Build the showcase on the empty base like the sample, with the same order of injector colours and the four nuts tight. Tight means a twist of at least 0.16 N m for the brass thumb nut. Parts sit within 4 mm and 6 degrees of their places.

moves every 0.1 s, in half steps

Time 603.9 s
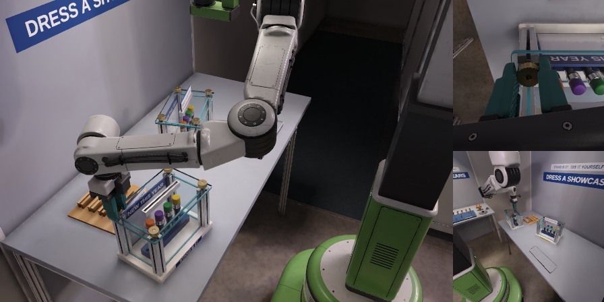C537 R428682422501600500537500593025e509612415

R500500500500546500500e502486495
R500500500500592500500
R500500500500616500500e497476493
R500500500500620500500
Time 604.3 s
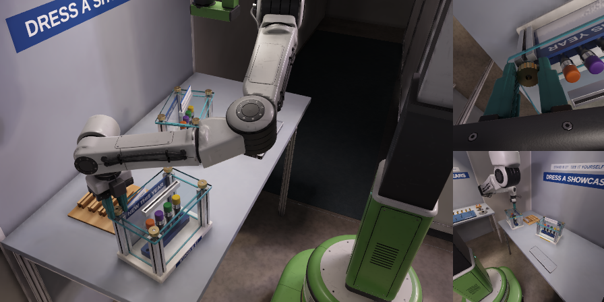C537 R428682422500600500580500560025e509609414

R500500500500622500500e495478494
R499500498500622500500
R499500498500622500500e493478495
R499500498500622500500
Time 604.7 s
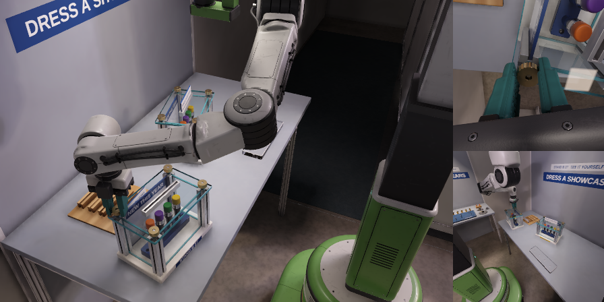C537 R428682422500600500597500475025e508604413

R499500498498622501500
R497500499498622501500e494482496
R497498499500622500500
R497498499500622500500
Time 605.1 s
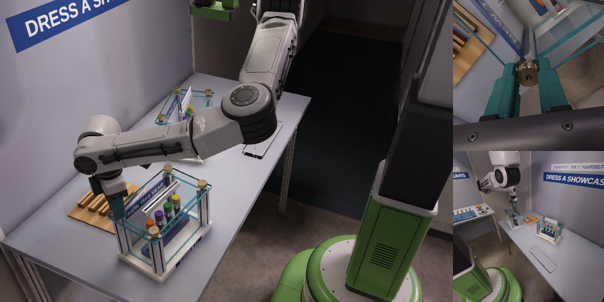C537 R429682422500600500541500409025e507601412

R497498499498622501500e495486498
R497498499498622501500
R497498499500622500500e495486498
R496498502500622500500
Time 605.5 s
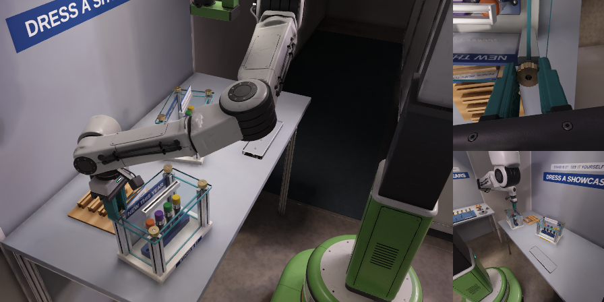C537 R428682422500600500454500411025e506599412

R496498502500622500500e493488499
R496498502501622502500
R498498501501622502500e499490498
R498498501500624500500
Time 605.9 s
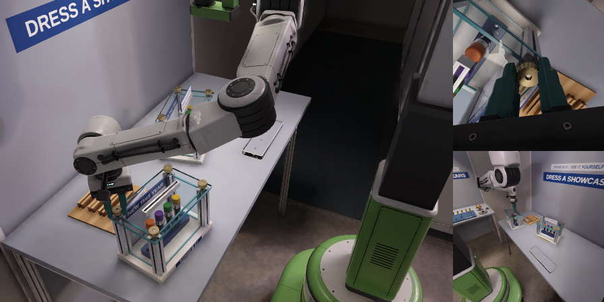C537 R428682422500600500402500480025e506597411

R499498503500624500500e493488499
R499498503500622500500
R499498503500622500500
R499498503500622500500e496492500
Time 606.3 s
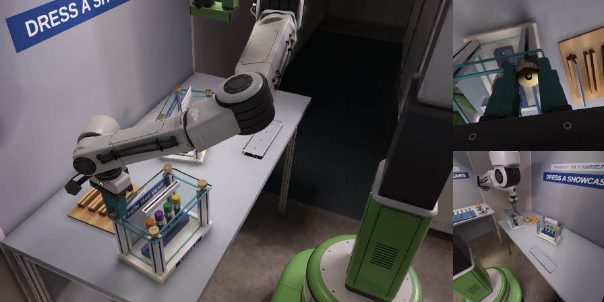C537 R428682422500600500424500565025e505595411

R501498502500622500500
R501498502500616500500
R501498502500578500500e496494500
hold
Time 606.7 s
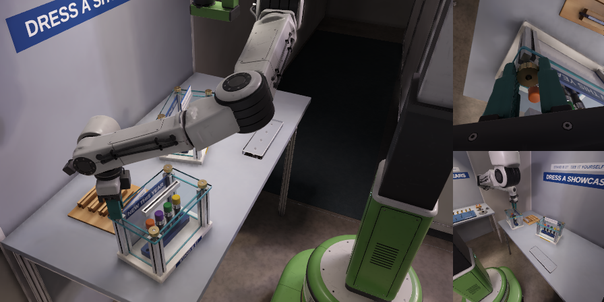C537 R428682422500600500490500599025e504594411

R500498500500506500500
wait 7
R500498500500500500510
R500498500500500500507
hold
hold
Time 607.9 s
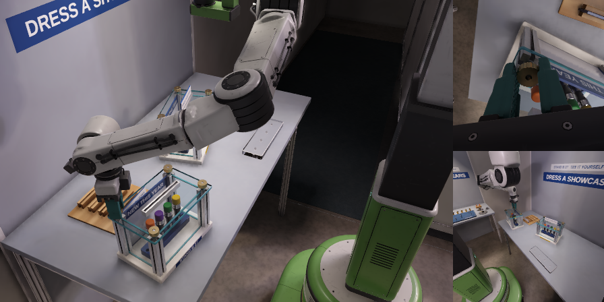C537 R428682422500600500493500600025e504593411

hold
hold
R502498499500476500500
R502498499500430500500e502500499
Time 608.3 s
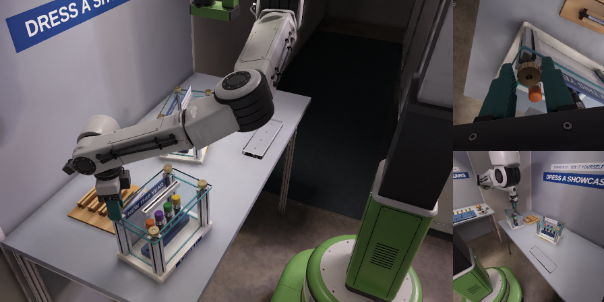C537 R428682422500600500479500598032e504593411

R500500500500394500500
R498500501500382500500e498502501
R501500502500378500500
R502498499500378500500e500502500
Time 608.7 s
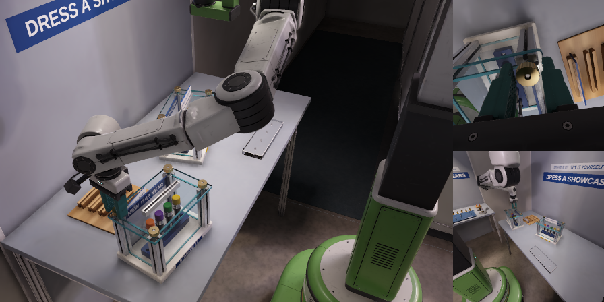C537 R428682422500600500412500547032e505594411

R502500499500378500500
R500500500500378500500e500502500
R501500502500378500500
R500498500500378500500
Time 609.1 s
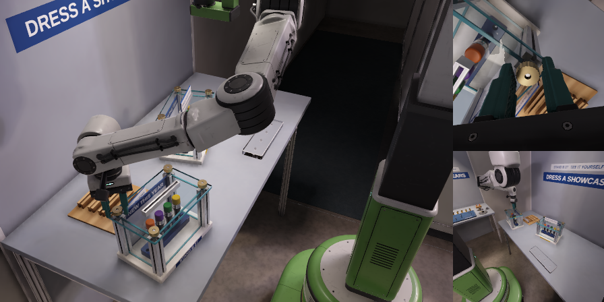C537 R428682422500600500408500461032e505595411

R500498500500378500500e503508501
R500500500500378500500
R500500500500378500500e503508501
R500500500500378500500
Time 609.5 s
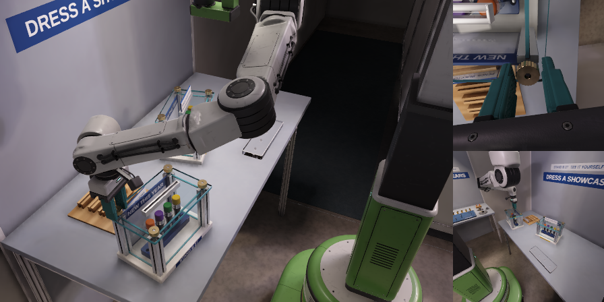C537 R428682422500600500473500404032e506597412

R500498500500378500500e503506501
R500500500500378500500
R500500500500378500500
R501500502500378500500e505512502
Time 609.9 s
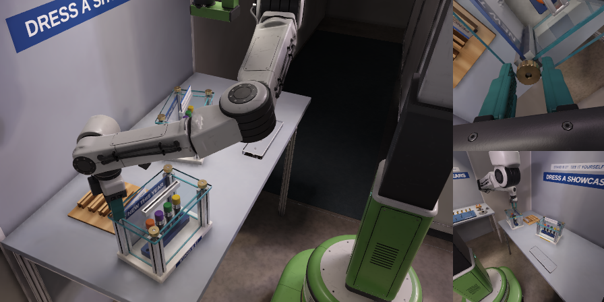C537 R428682422500600500559500419032e506600412

R502498499500378500500
R502500499500378500500e505510502
R500500500500378500500
R500498500500378500500e504512503
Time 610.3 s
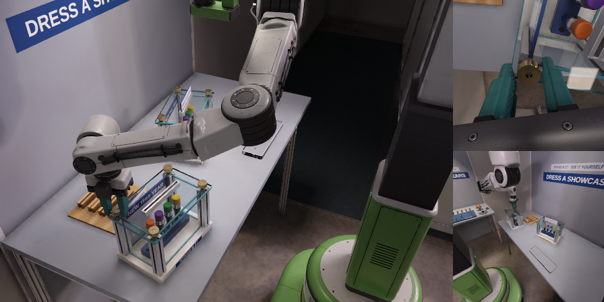C537 R428682422501600500600499495032e507603412

R500500500500378500500
R501500502498378501500e506518504
R501500502500378500500e504514503
R500498500501378502500
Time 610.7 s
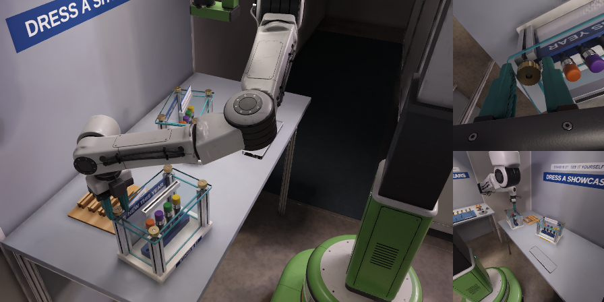C537 R428682422500600500566500575032e508606413

R500498500500402500500
R501500502500448500500
hold
R500500500
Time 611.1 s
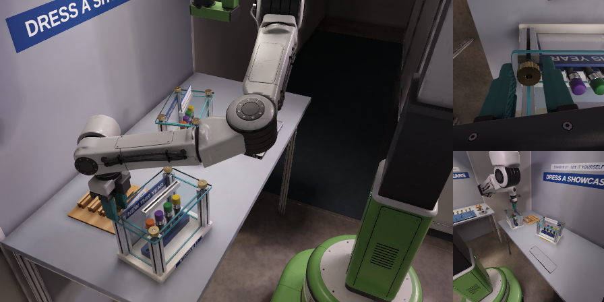C537 R428682422500600500537500593032e509609414

hold
R500500500500500500468
hold
hold
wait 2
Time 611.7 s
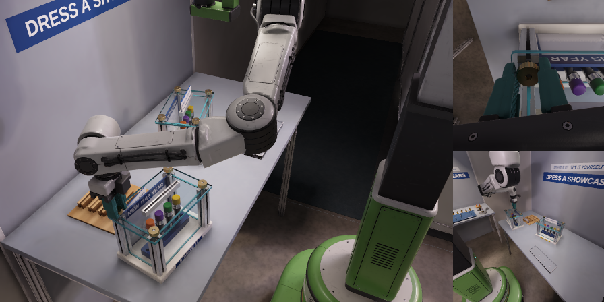C537 R428682422500600500537500593024e509609414

hold
R500498500500524500500e496488497
R500498500498570501500
R499498498498606501500
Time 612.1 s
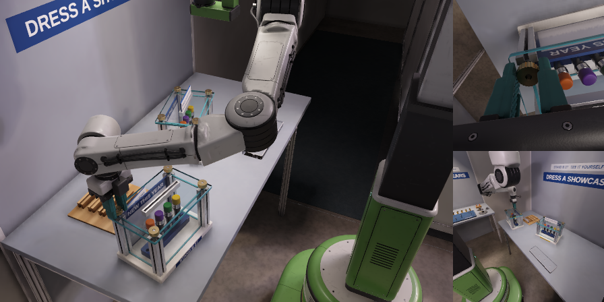C537 R428682422500600500565500576024e509607414

R499498498500620500500e493480495
R499498498500622500500
R499498498498622501500e496480495
R499498498498622501500
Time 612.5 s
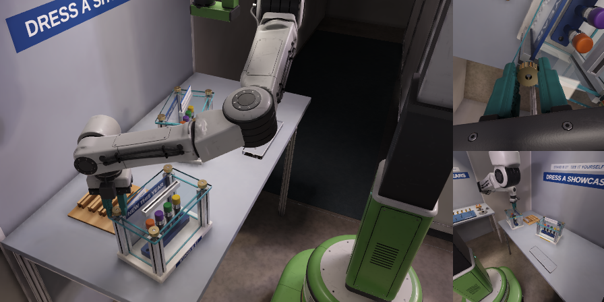C537 R428682422500600500600500497024e508603413

R499498498498622501500e494482496
R499498498498622501500
R499498498500622500500e492484497
R497498499500622500500
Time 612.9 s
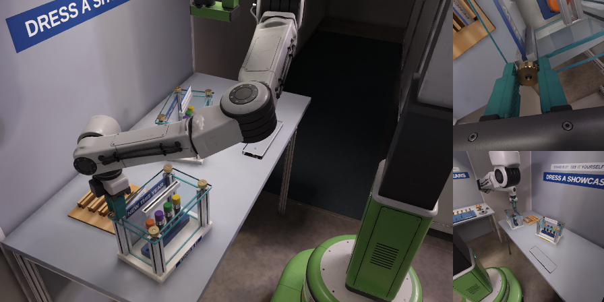C537 R428682422501600500560500420024e507600412

R497498499498622501500e495486498
R497498499499622503500
R497498499501622502500e495486498
R497498499500622500500
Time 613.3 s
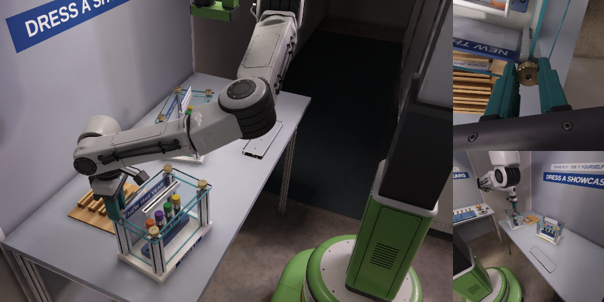C537 R428682422500600500475500403024e506598412

R497498499498622501500
R497498499501622502500e499490498
R497498499501622502500
R498498501500622500500e497490499
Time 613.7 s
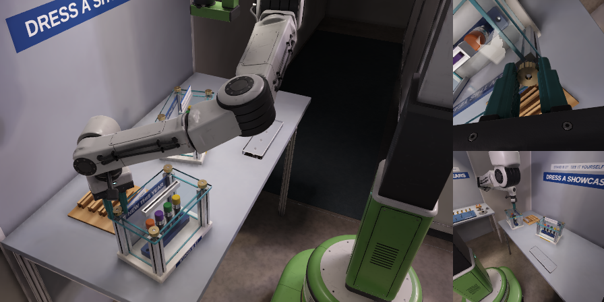C537 R428682422500600500409500459024e505596411

R498498501498622501500
R498498501501622502500e497490499
R498498501500622500500
R498498501500622500500e497488499
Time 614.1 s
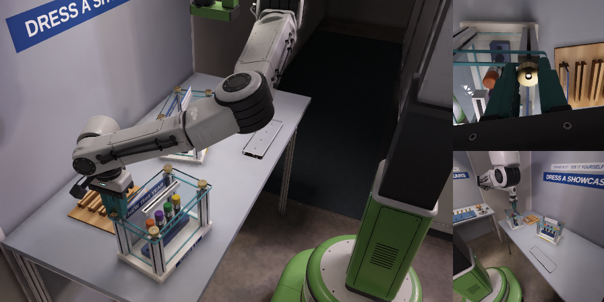C537 R428682422500600500411500546024e505594411

R498498501500622500500
R500498500500622500500
R500498500501622502500e497492499
R500498500501600502500
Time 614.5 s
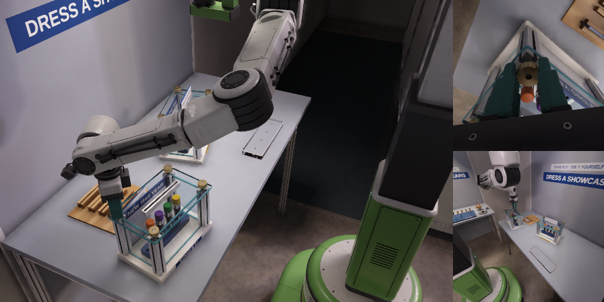C537 R428682422500600500479500598024e504593411

R500498500500554500500
hold
hold
R500498500500500500510
R500498500500500500507
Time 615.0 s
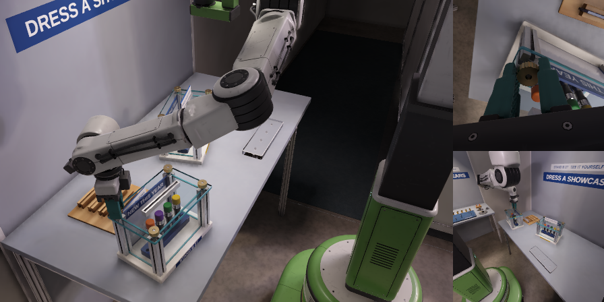C537 R428682422500600500493500600024e504593411

hold
hold
R500500500500494500500
R500500500500454500500
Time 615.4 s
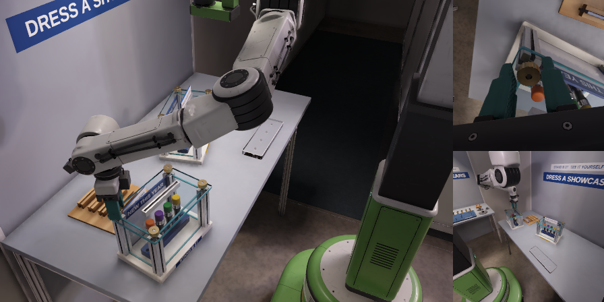C537 R428682422500600500491500600031e504593411

R500500500500408500500e500500500
R503500501500384500500
R502500499500380500500
R500500500500378500500e504506500
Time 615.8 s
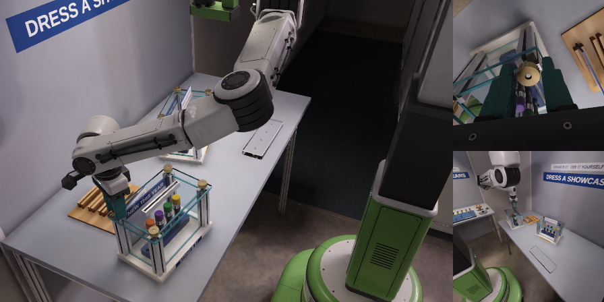C537 R428682422500600500425500566031e504594411

R500498500500378500500
R500498500500378500500e500500500
R500500500500378500500
R500500500500378500500
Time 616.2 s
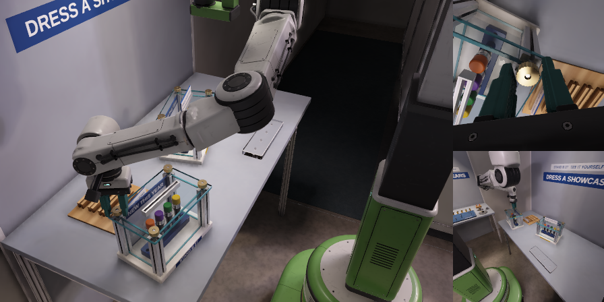C537 R428682422500600500402500482031e505595411

R501500502500378500500e504506500
R501498502500378500500
R500498500500378500500
R500500500500378500500e503508501
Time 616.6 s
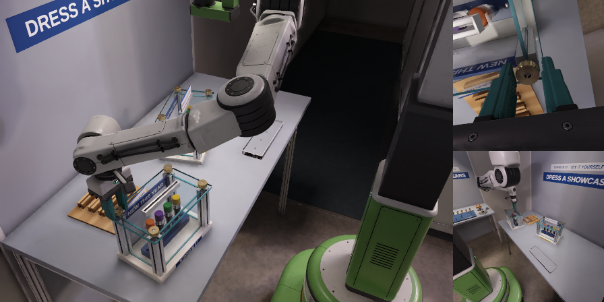C537 R428682422500600500452500412031e506597411

R500500500500378500500
R500500500500378500500e503506501
R500500500500378500500
R500498500500378500500e501508502
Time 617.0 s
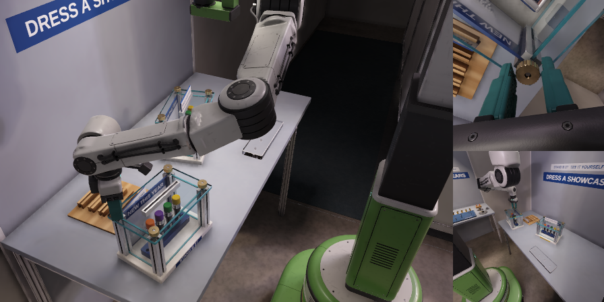C537 R428682422500600500539500408031e506599412

R501500502500378500500
R503500501500378500500e503510501
R500500500500378500500
R500498500500378500500e504512503
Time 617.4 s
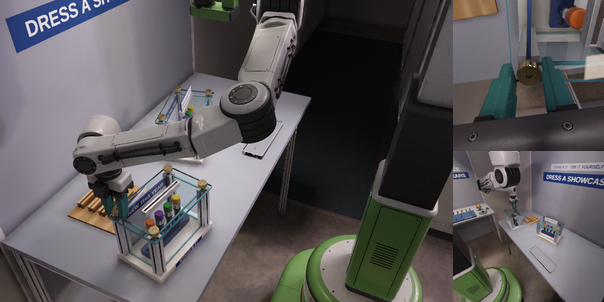C537 R428682422500600499596500473031e507601412

R500498500500378500500
R500500500501378502500e505512502
R502500499500378500500
R501500502500378500500
